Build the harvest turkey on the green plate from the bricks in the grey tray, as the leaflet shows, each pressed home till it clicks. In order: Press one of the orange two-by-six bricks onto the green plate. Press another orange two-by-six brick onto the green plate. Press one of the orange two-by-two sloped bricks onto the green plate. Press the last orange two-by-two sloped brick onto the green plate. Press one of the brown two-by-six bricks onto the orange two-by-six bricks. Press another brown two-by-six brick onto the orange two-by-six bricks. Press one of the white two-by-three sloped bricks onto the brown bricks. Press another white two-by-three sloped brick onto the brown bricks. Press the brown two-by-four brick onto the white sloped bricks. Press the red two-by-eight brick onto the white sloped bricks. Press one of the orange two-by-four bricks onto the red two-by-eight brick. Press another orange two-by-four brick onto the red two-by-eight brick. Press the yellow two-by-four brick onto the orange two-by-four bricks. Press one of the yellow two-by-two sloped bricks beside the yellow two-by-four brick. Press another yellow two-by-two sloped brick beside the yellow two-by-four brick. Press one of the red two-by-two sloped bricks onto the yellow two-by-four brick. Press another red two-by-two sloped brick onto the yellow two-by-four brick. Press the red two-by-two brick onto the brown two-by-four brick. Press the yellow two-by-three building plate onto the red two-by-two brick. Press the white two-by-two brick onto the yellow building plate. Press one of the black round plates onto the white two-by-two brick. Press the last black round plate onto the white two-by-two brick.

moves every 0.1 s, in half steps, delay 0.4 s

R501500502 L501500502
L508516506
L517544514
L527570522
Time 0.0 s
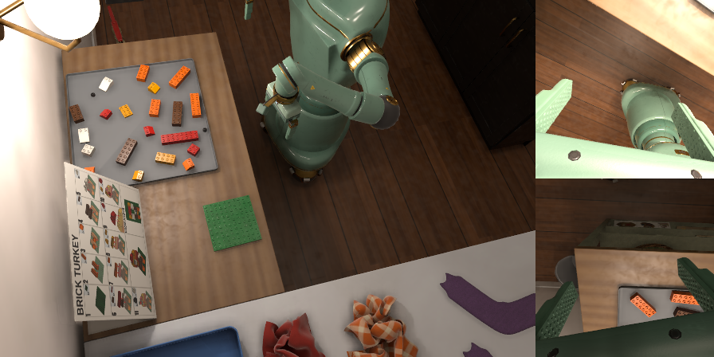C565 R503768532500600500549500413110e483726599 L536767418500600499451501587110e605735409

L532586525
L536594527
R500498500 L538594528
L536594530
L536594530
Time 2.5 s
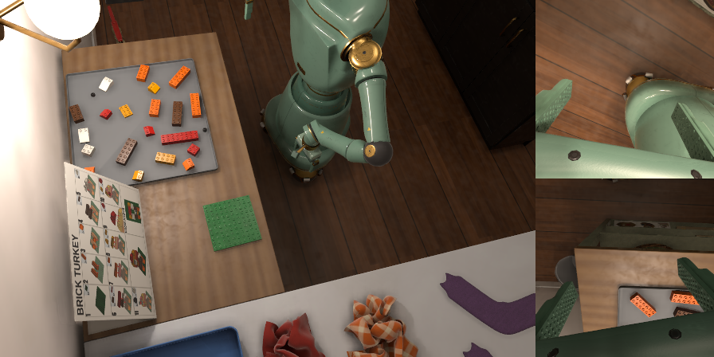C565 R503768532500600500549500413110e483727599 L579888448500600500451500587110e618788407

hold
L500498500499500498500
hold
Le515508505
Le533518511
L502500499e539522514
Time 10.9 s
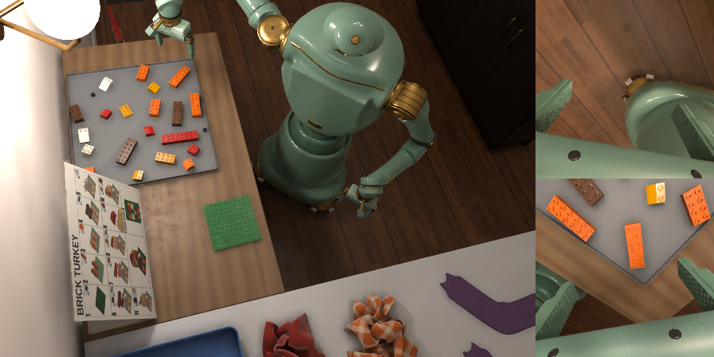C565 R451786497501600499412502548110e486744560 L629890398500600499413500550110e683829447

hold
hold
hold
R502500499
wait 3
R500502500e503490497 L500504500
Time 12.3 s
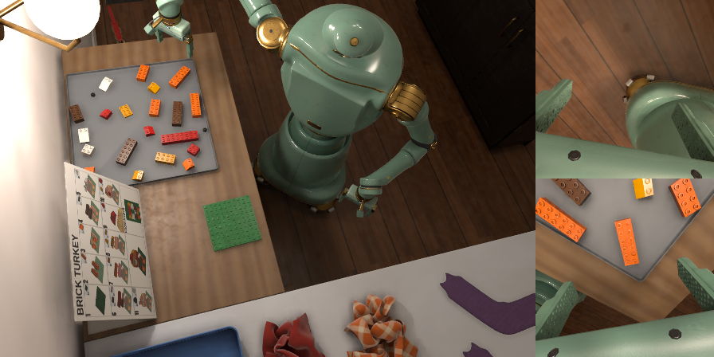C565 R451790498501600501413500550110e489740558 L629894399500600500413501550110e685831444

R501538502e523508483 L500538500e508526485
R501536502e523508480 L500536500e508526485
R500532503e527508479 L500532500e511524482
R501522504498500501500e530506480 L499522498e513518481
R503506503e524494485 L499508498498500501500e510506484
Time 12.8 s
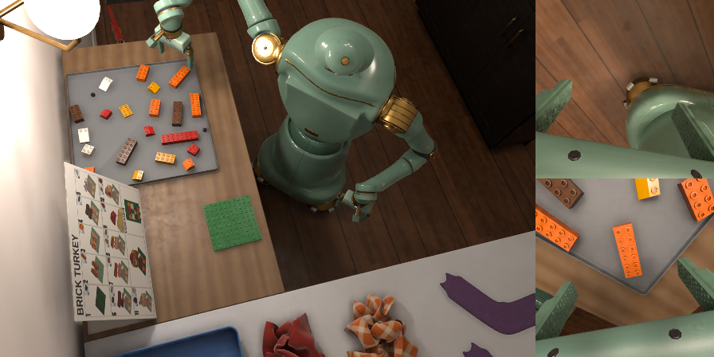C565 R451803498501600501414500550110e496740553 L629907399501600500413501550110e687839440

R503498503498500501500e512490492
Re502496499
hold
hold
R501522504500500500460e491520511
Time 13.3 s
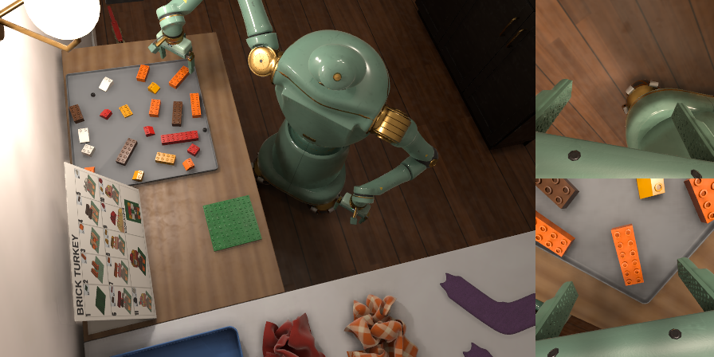C565 R451807498500600500413500550110e502740549 L629911398500600499413501550110e690842436

R501542507500500500460e481538521
R499550508500500500460e480544523
R501550507500500500475e483542520
R502550506e485534513
R501548504e485522505
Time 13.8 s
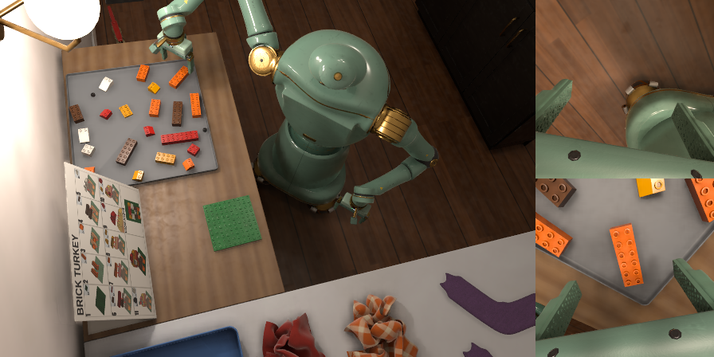C565 R451812499500600500414500550071e500744551 L629911398500600499413500550110e690842436

R500542503e487514500
R500534500e489512499
R500522500
R500510500
R501504502
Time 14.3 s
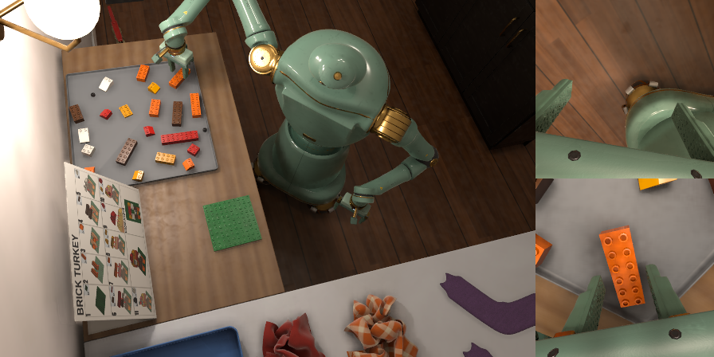C565 R451825500500600500414500550046e496752554 L629911398500600499413500550110e690842436

hold
hold
R500498500500502500460
R500498500500502500460
R500500500500500500460 L500500500
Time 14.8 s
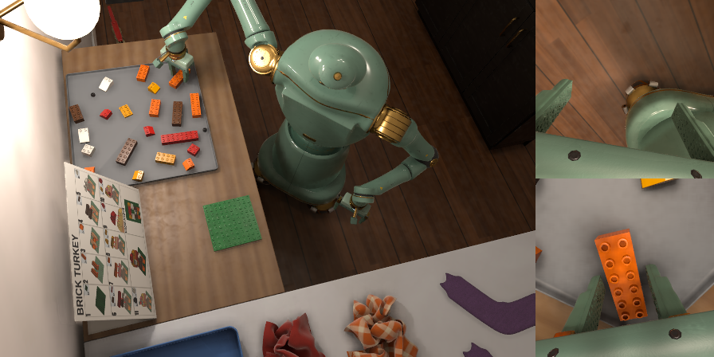C565 R451829500500600500414500550046e495753554 L629911398500600499413501550110e690842436

hold
hold
Re495530512
Re491560523
Re488570523
Re489568518
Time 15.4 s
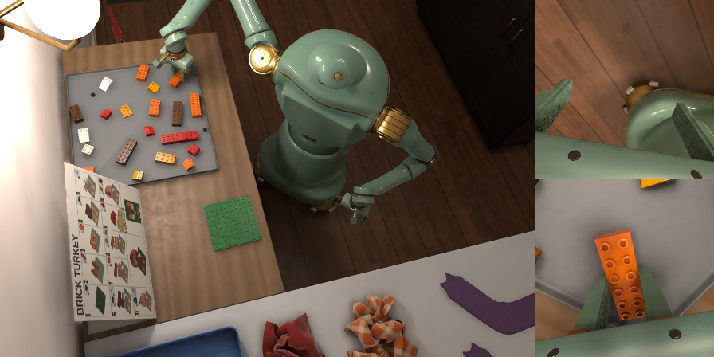C565 R451829500500600500414500551030e495753554 L629911398500600499413501550110e690842436

Re488568513
Re487568509
R500498500e487562503
Re487564500
R501500502503500500500e487560498
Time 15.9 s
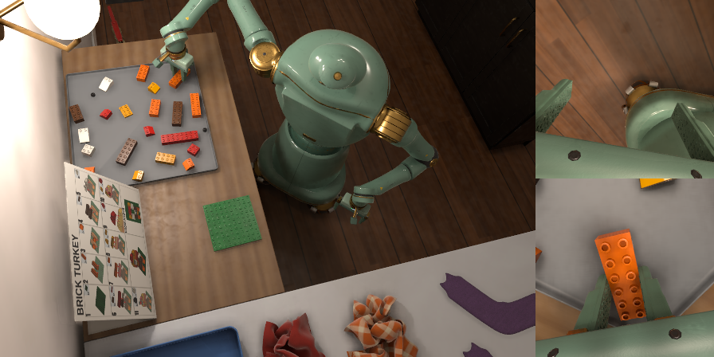C565 R451829500500600500414500551030e492771560 L629911398500600499413500550110e690842436

R501500502e486554493
Re488552492
Re489548491
R502488499e488530489
R503460497500502500500e489488494
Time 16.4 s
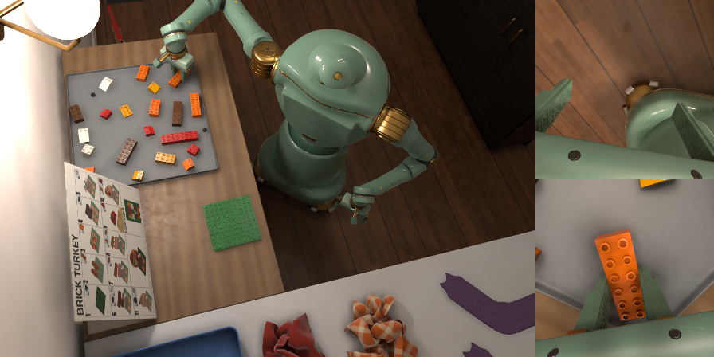C565 R451829501500600500414500551030e489788560 L629911398500600499413500550110e690842436

R510438484500506500500e483456493
R527438458500512500500e469456482
R540456433502514499500e453466467
R549480418500514497500e442486455
R552498410499516498500
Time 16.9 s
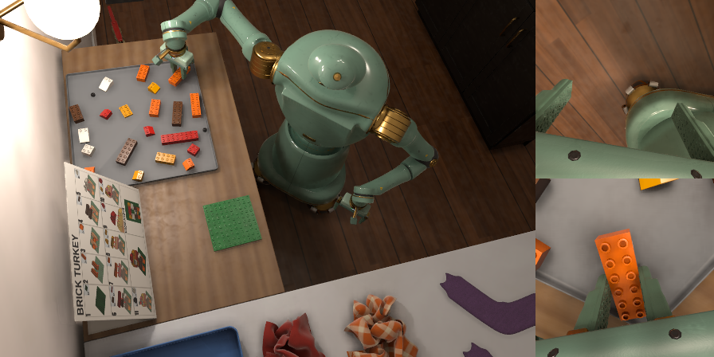C565 R452821499500600500415500553030e486790558 L629911398500600499413501550110e690842436

R555504408499516498500
R555504408499514498500
R553504409500514500500
R552506407500516500500
R551506406497516500500
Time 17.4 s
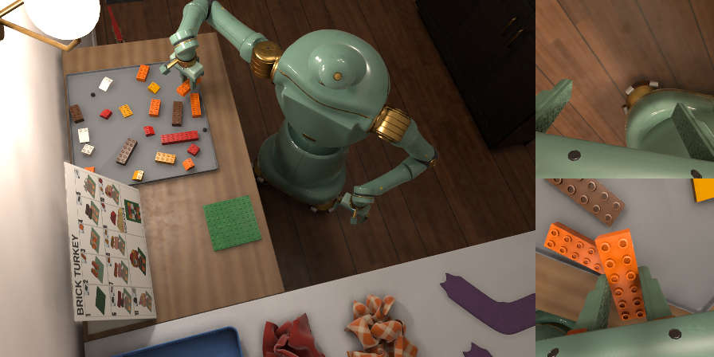C565 R465816477500600501424499565030e470786544 L629911398500600499413501550110e690842436

R550504404497516500500
R547504404499516498500e466486384
R543506402499514498500e477486385
R540506402497514500500e489486386
R537506399497516500500
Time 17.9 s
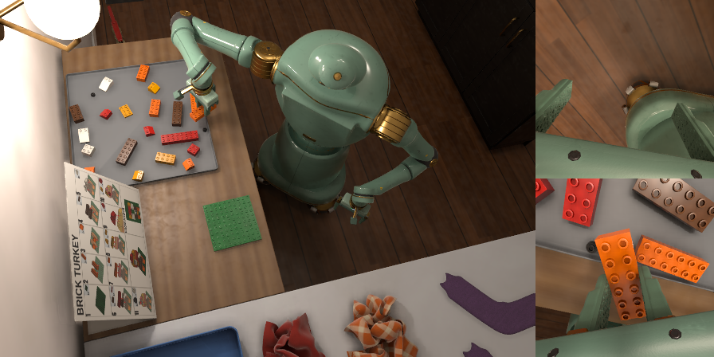C565 R479817451499600501434499575030e454783515 L629911398500600499413501550110e690842436

R533504397497516500500
R532506399499516498500
R529506399498516501500
R525506397498516501500
R523504395497514500500
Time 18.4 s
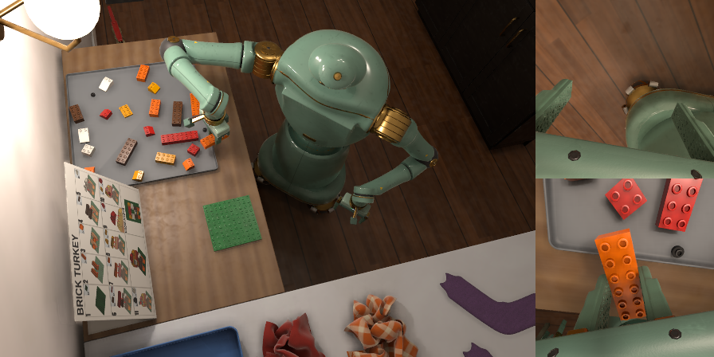C565 R489819424500600501445499584030e452780483 L629911398500600499413501550110e690842436

R520506395497514500500
R519506396497516500500
R520506395498516501500
R520506395497516503500
R517510403496514501500
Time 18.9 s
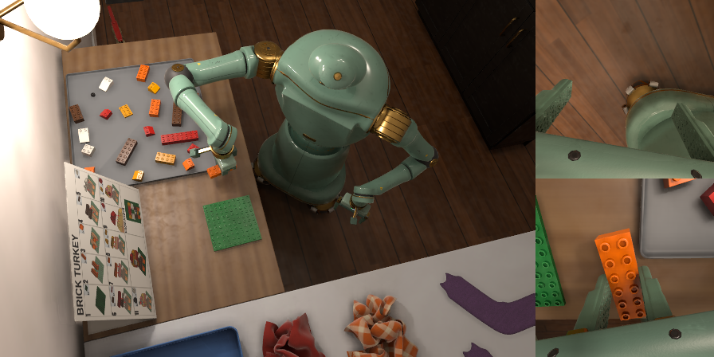C565 R496820396501600501458499591030e460780456 L629911398500600499413501550110e690842436

R514518424497512500500
R509520450498508501500
R503512476497504503500
hold
hold
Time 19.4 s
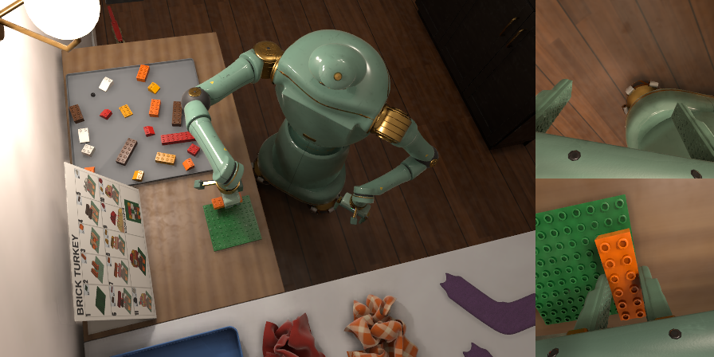C565 R501823370501600501471499596030e475779436 L629912398500600499413501550110e690842436

R500500500
R502502499
R507508496
R510512496
R506512498
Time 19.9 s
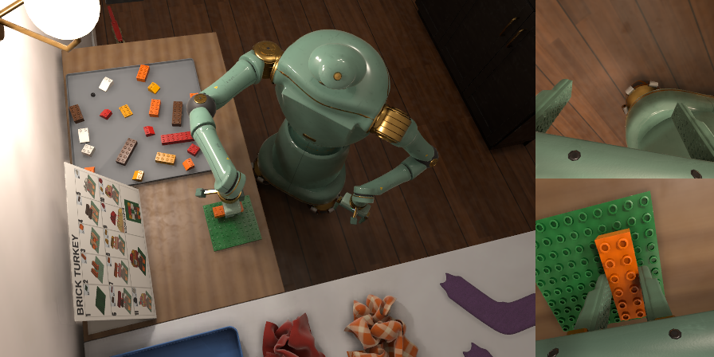C565 R501825367500600500472500596030e477780434 L629912398500600499413500550110e690842436

R501508502499500498500
R498506501
hold
R503502500
hold
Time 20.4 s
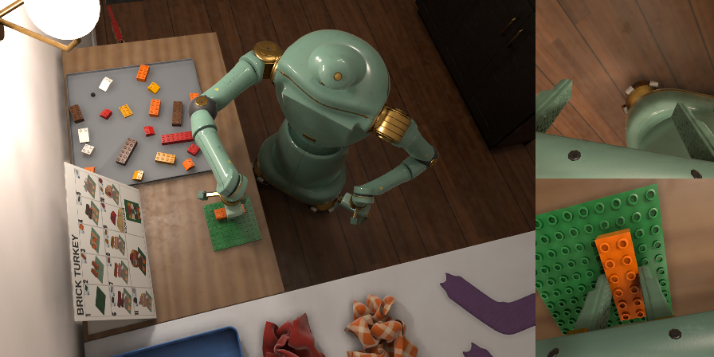C565 R503828366500600500473500596030e478782433 L629912398500600499413500550110e690842436

R503502503
R501504504
R501504502
R500506500
R500512500
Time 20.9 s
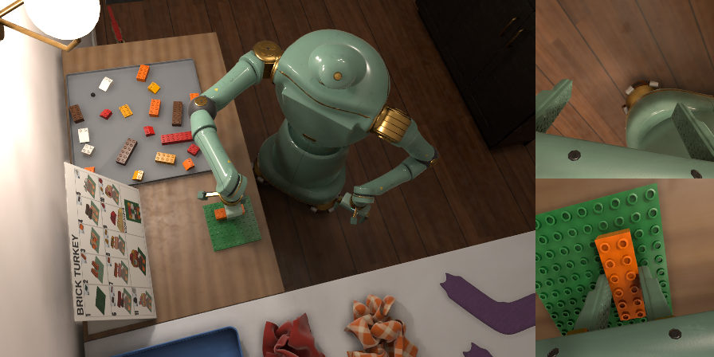C565 R503828366500600499473501596030e478782434 L629912398500600499413501550110e690842436

R500518500
R500524500
R500530500
R500536500
R500540500
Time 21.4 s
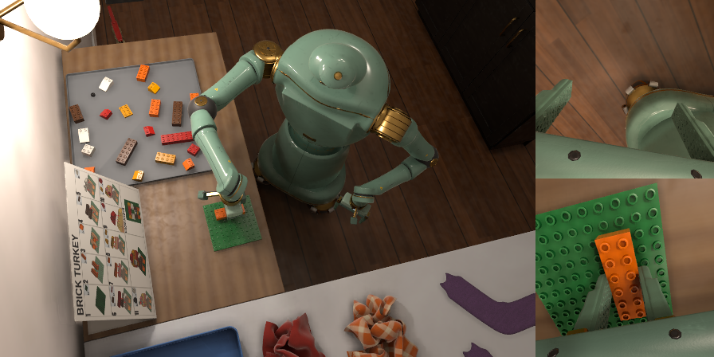C565 R503828366500600499473501596030e478783434 L629911398500600499413500550110e690842436

hold
hold
R500516500
R497502500
R485498505
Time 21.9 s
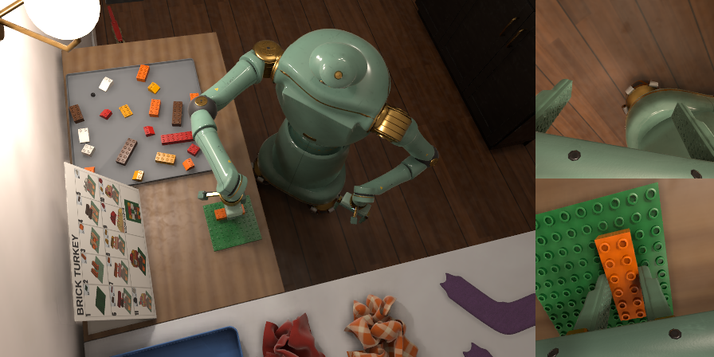C565 R503829366500600499473501596030e478783434 L629911398500600499413500550110e690842436

R472498511
R458498515
R446498515
R441500517
R441500517
R442500518
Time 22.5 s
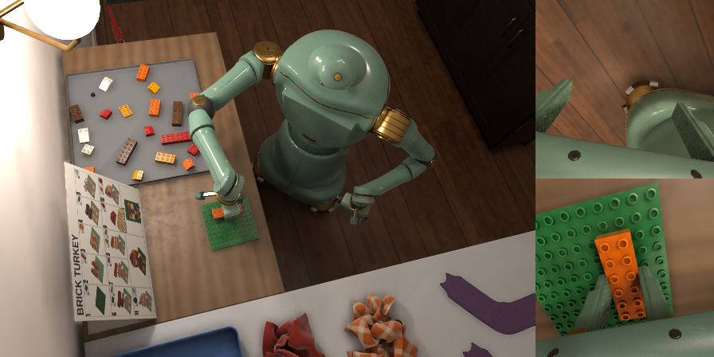C565 R499829367500600499472501596030e475783436 L629911398500600499413500550110e690842436

R442500518
R439500518
R441500517
R443500517
R448500516
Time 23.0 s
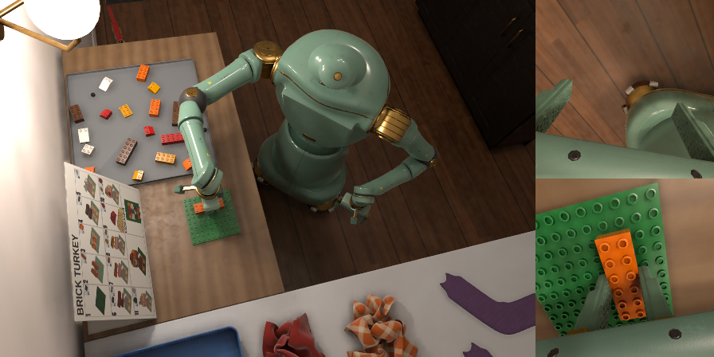C565 R482829372500600499472501596030e468782443 L629911398500600499413500550110e690842436

R456502514
R471504509
R485504505
hold
hold
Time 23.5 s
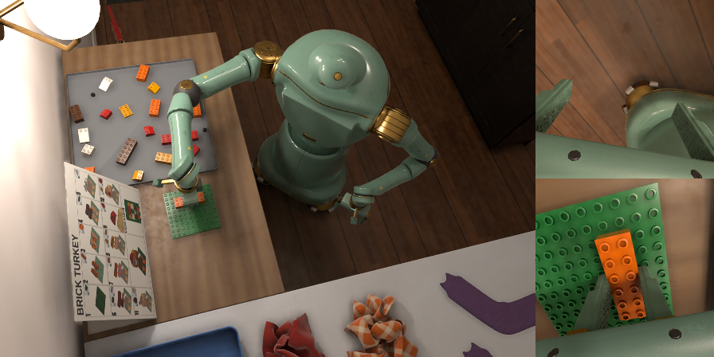C565 R467829376500600499472501596030e464781449 L629911398500600499413500550110e690842436

hold
R500500500
hold
hold
hold
R501500502500500500514
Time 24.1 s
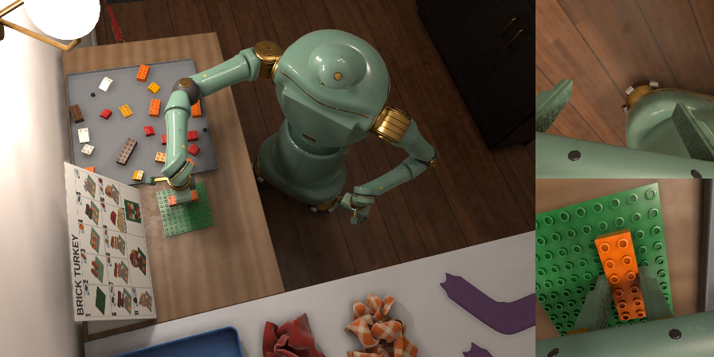C565 R464829377500600499472501596030e464781449 L629911398500600499413500550110e690842436

R501502502500500500511
hold
R501500502502500499500
R503488503502498499500
R501460507500492500500
R502444527500484500500
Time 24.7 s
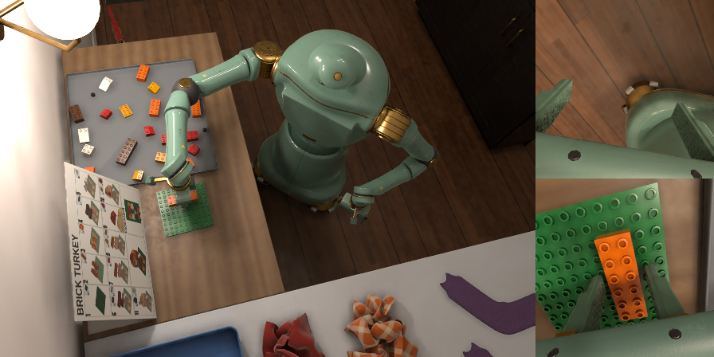C565 R464830377500600499473501596041e464781449 L629911398500600499413501550110e690842436

R504454566500468500500
R504474597500456500504
R505490610502454499500
R506496611502452499500
R506498611502452499500
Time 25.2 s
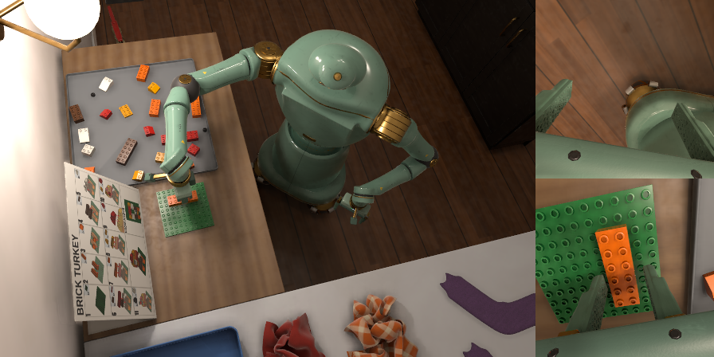C565 R464821381500600500463500593041e461776455 L629912398500600499413500550110e690842436

R506498611502452499500
R506500611502452499500
R507500613502452499500
R507498613503452500500
R506498611503452500500
